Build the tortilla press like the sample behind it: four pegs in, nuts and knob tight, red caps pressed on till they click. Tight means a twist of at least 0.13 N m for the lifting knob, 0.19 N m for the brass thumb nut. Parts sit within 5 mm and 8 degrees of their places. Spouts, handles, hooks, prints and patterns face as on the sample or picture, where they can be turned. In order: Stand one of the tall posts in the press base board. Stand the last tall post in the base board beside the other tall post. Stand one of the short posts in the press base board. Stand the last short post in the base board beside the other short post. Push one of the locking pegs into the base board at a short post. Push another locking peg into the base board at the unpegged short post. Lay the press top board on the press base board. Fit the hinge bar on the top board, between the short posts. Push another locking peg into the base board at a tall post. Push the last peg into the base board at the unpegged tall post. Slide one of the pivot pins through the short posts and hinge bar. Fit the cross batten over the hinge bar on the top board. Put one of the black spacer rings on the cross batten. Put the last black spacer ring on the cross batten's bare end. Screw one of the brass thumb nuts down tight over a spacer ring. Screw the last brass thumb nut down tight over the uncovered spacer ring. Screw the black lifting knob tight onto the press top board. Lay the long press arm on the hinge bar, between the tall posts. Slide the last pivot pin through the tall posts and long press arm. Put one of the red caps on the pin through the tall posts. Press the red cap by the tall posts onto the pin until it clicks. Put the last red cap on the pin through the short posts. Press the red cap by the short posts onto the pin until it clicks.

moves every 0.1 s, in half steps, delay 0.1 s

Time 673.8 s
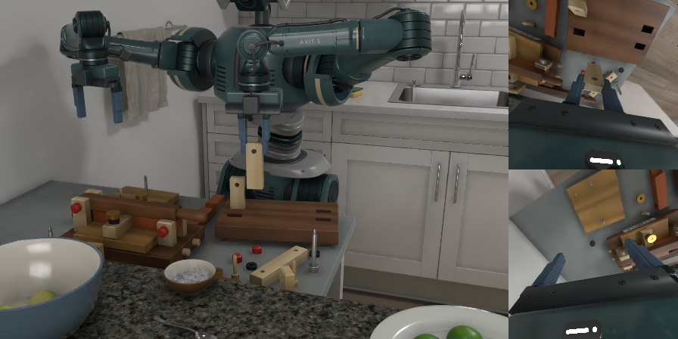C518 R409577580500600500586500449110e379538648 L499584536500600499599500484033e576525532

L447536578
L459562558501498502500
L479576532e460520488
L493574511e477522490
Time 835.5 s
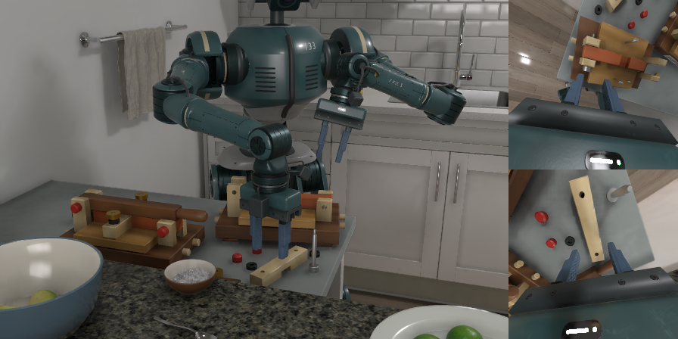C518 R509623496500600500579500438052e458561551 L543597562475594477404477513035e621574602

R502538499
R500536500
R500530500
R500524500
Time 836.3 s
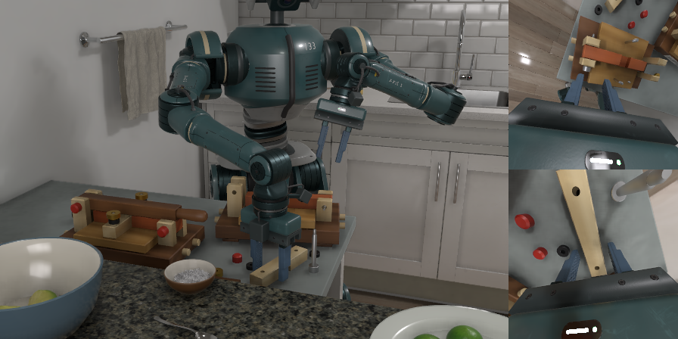C518 R509634496500600500579500438052e460566551 L543597562475594477404477513035e621574602

R500500500499500498460
R500498500499500498460
R500500500500500500460
R500500500500500500460
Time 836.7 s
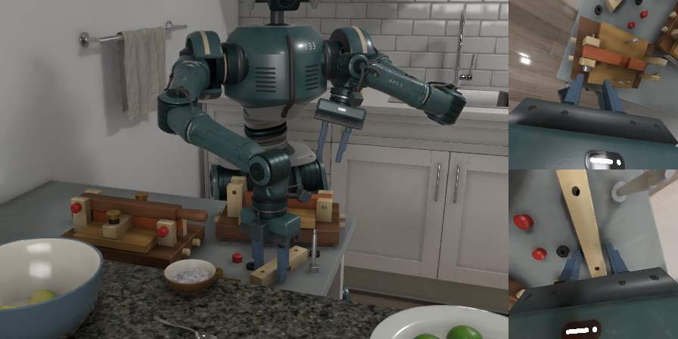C518 R509635496501600500579499438041e460566552 L543597562475594477404477513035e621574602

hold
hold
hold
hold
R500478500 L506500501500500497500
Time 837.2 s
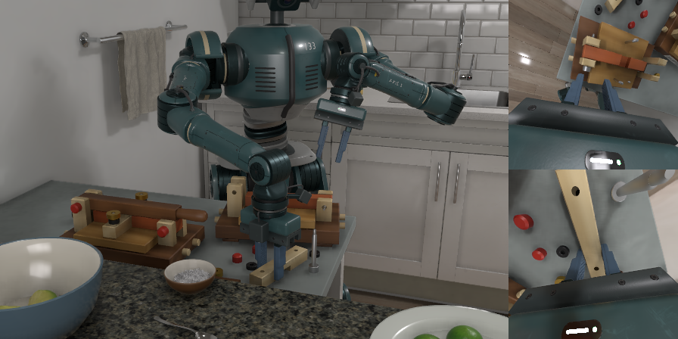C518 R509635496501600500579499438030e460566552 L543597562475594477404477513035e621574602

R501454502 L512500503503500495500
R503428510 L519500505507500492500
R504416525 L524502504508500491500
R506414546 L527502505508500491500
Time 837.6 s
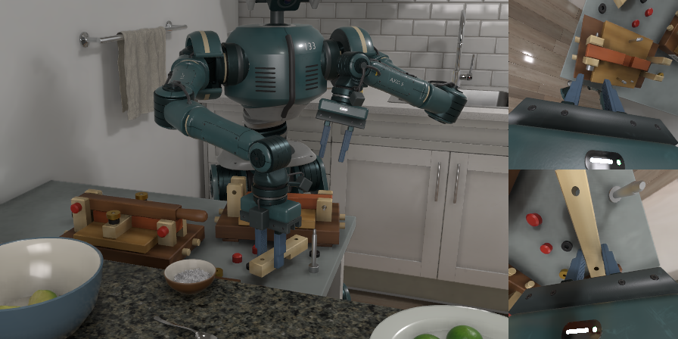C518 R509626496501600500579499438030e457562551 L546597563478595479403480513035e621573602

R506422566501498502500 L528500506508500491500
R508436578501488502500 L528500506510500490500
R509448579503478500500 L528500506510500490500e508480501
R511462578503472500500 L529502505510500490500e512474503
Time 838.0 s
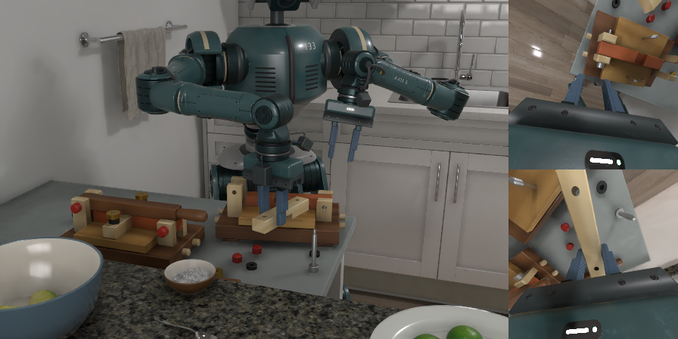C518 R510610509500600499581499441030e448555552 L551597564484598486402486512035e623571602

R510468577503468500500 L529500505509500488500e511472501
R510472577500466500500e479482506 L528500506509500488500e508474501
R510476577500466500500 L528500506510500490500e510474503
R508482578503466500500 L528500506510500490500e511478504
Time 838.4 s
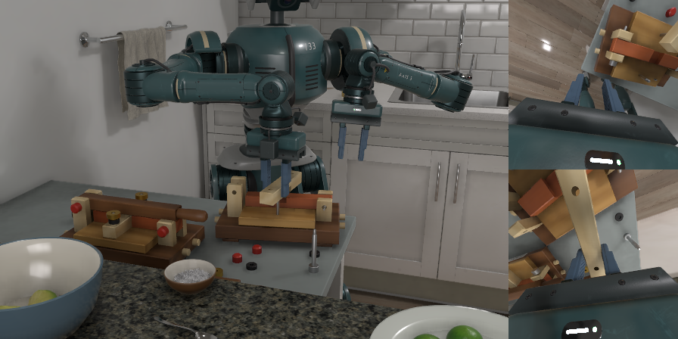C518 R513602525500600499592500460030e442551553 L557597565492599492401493511035e625566603

R508488578503468500500 L529500505508498491500e508478504
R509502569502474499500 L528500503507500492500e509478505
R507516558500482500500 L527500505505500493500e512482509
R504524538 L520500502e513484510
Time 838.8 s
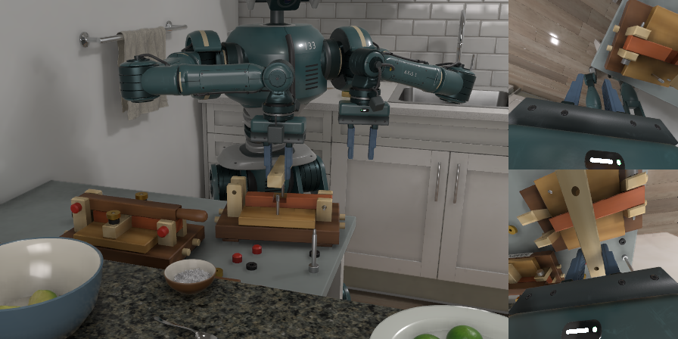C518 R514600541500600500598500482030e440550554 L563597566499600498401499510035e627561604

R504522518 L513500500e513484510
R501514504 L506500501e507488505
R500506500
hold
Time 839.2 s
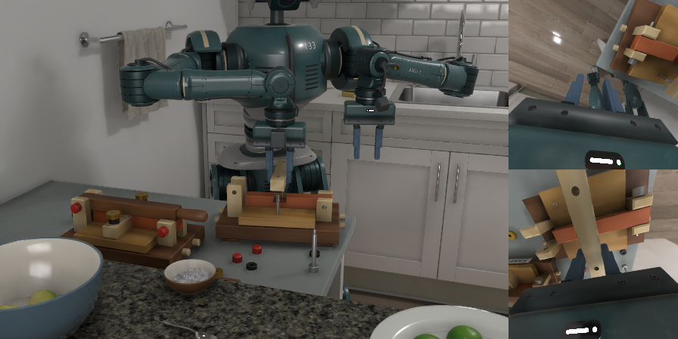C518 R515605546500600500599500486030e440552554 L566597566500600499401500510035e629558605

hold
hold
R499504498502498499500
R499508498
R499512498
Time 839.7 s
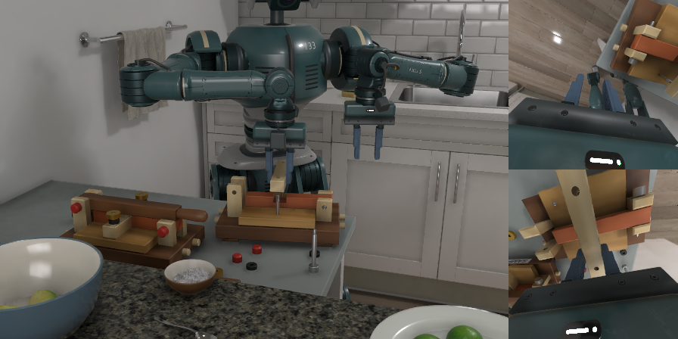C518 R515605546500600500599500486030e440552554 L567597566500600499401500510035e629558605

R499514498
R499516498
R500514500
R500512500
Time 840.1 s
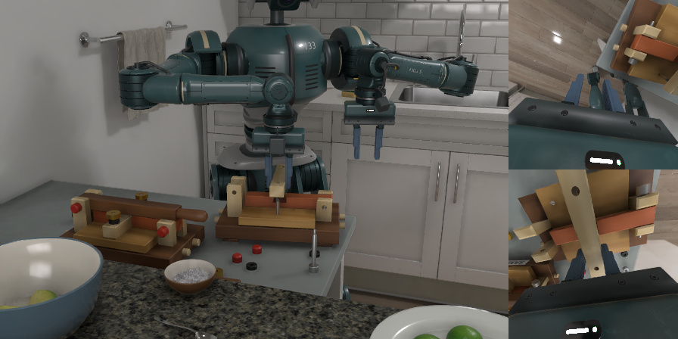C518 R515608545500600501599500486030e439553554 L566597566500600499401500510035e629558605

R500512500
R500514500
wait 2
R498510501
R498504501
R496504501
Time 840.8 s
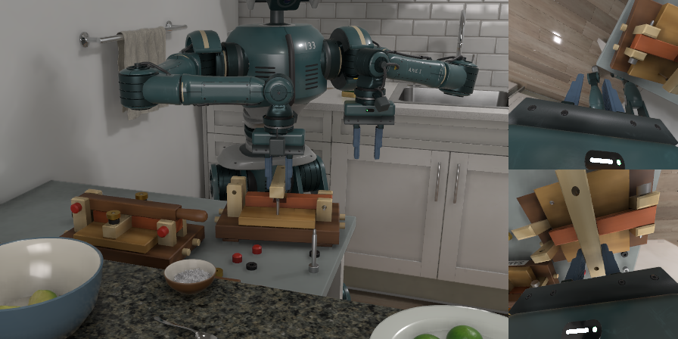C518 R515608545500600500599500486030e439554554 L566597566500600499401500510035e629558605

R494504502
R495504504
R499504506
R504504505
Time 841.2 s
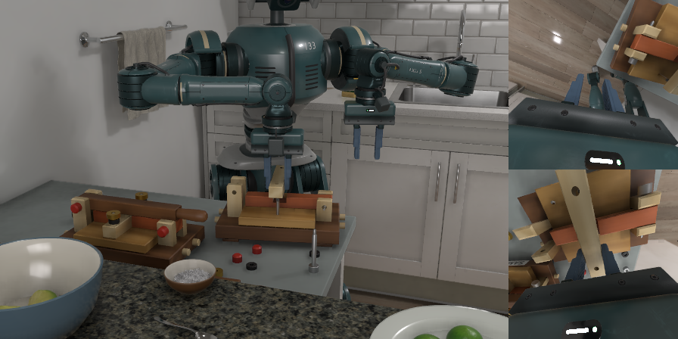C518 R514608546501600500599499486030e439554554 L566597566500600499401500510035e629558605

R508504504
R509504498
R505502493
R499500493
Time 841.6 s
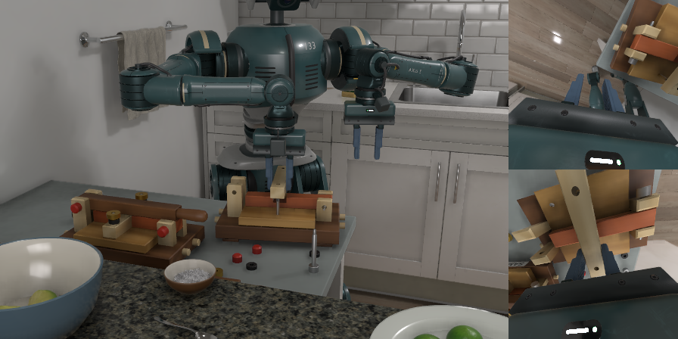C518 R515609546500600501599500486030e440554554 L566597566500600499401500510035e629558605

R498500494
R493500495500500500500
R492500499
R492500503
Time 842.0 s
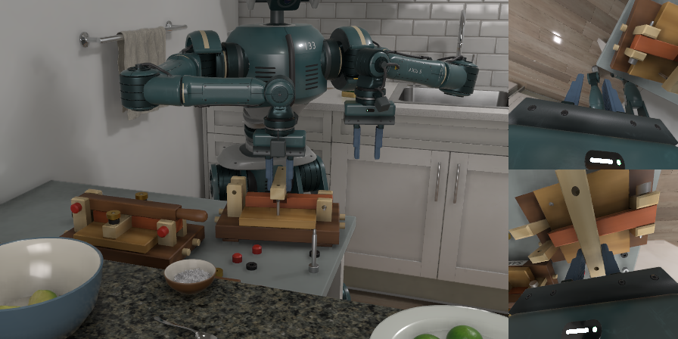C518 R515609545500600501599500487030e440554554 L567597566500600499401500510035e629558605

R497500505
R499502506
R502502503
R504504502
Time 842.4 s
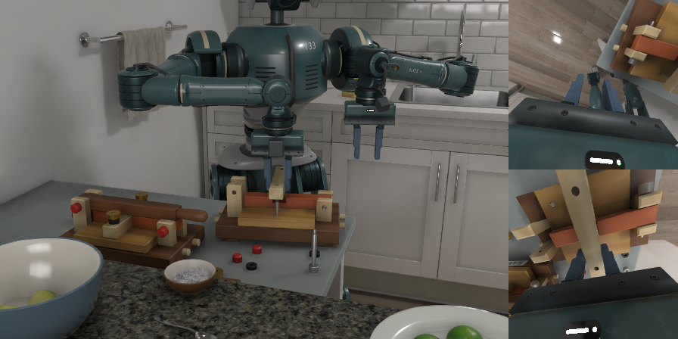C518 R514609545501600500599499487030e439554554 L567597566500600499401500510035e629558605

hold
R501502502
hold
hold
R498510501
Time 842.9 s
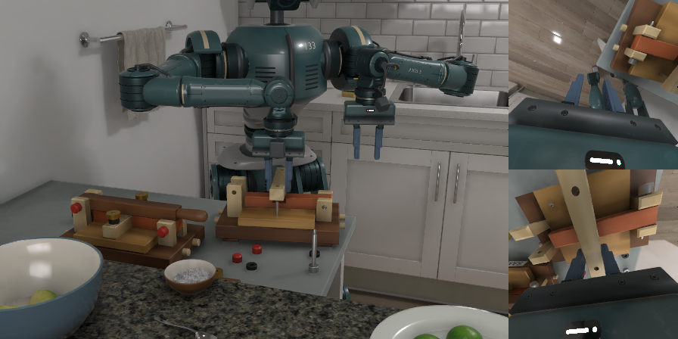C518 R515609545500600500599500487030e440554554 L566597566500600499401500510035e629558605

R498522501
R498526501
R501526502
R501524502
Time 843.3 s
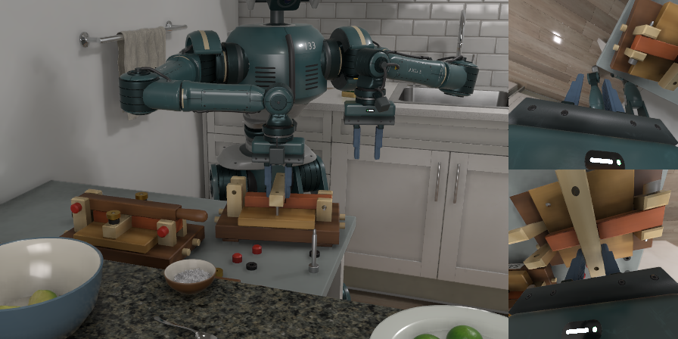C518 R515614545500600500599500487030e439556554 L566597566500600499401500510035e629558605

R501522502
R500514500
R500508500
hold
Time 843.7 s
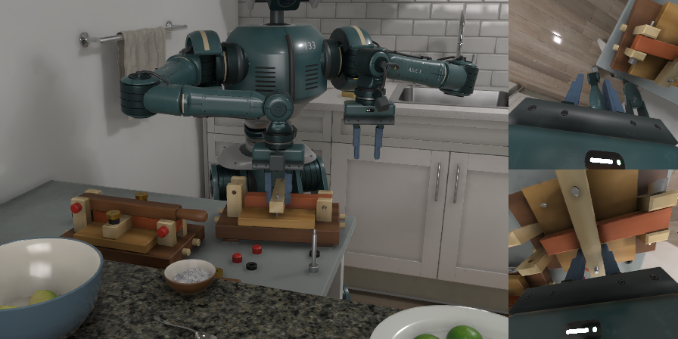C518 R515617546500600501599500487030e440558554 L566597566500600499401500510035e629558605

hold
R500506500
R500504500
R496504501
R494504502
R495504504
R499504506
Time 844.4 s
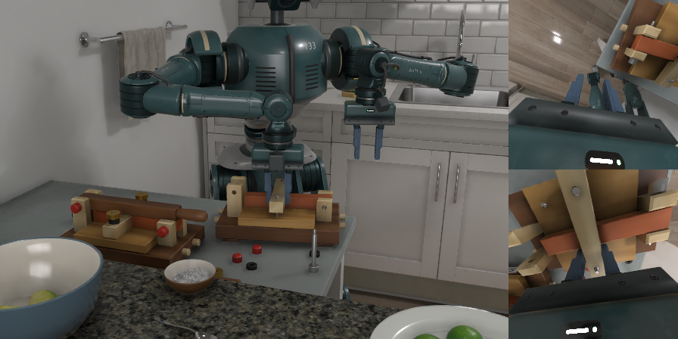C518 R514617546501600501599499487030e439558554 L567597566500600499401500510035e629558605

R502504506
R505504503
R507504499
R505504496
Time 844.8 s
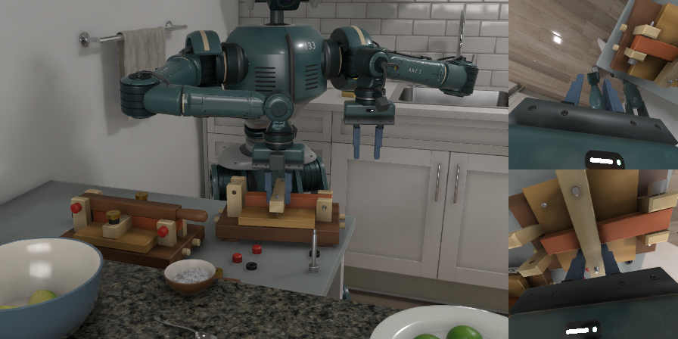C518 R515617546500600501599500487030e440558554 L566597566500600499401500510035e629558605

R501504494
R498506491
R494506492
R492506496
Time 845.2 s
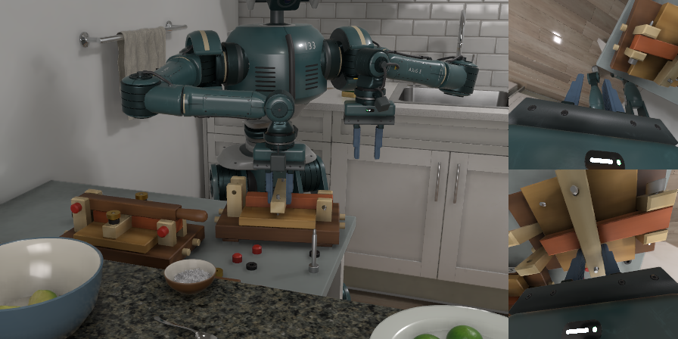C518 R515617545500600501599500487030e440558554 L566597566500600499401500510035e629558605

R490506500
R492506503
R497506502
R501508502
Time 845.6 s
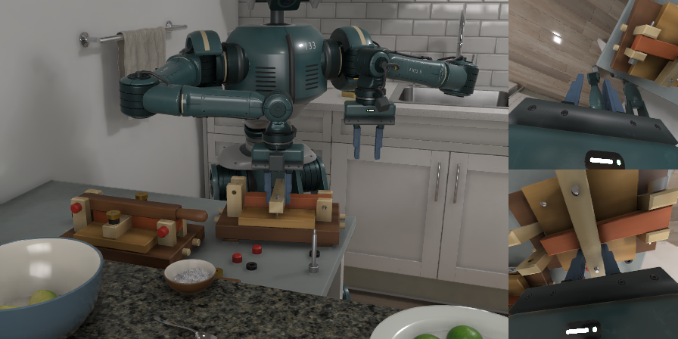C518 R514617545501600501599499487030e439558554 L567597566500600499401500510035e629558605

R501510502
hold
R501512502
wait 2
R500504500
R500498500
R500496500
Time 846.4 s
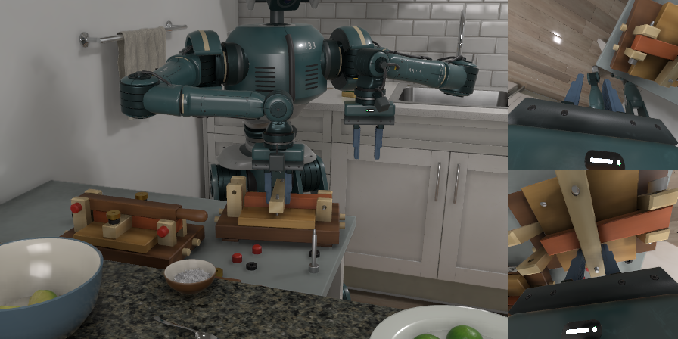C518 R515617545500600501599500487030e440558554 L566597566500600499401500510035e629558605

R500492500
hold
R499496498
hold
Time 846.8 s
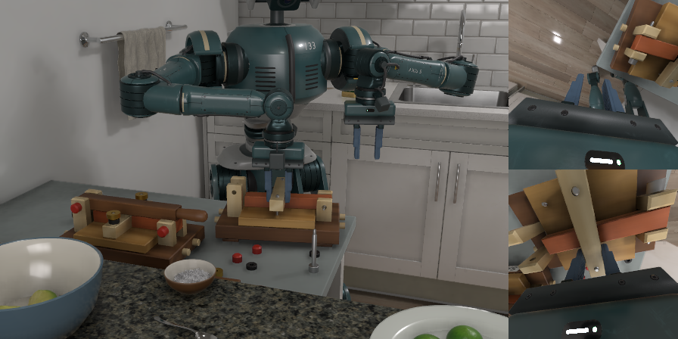C518 R515616545500600501599500487030e440557554 L566597566500600499401500510035e629558605

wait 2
R500504500
R499508498502498499500
R500510497
R500508497
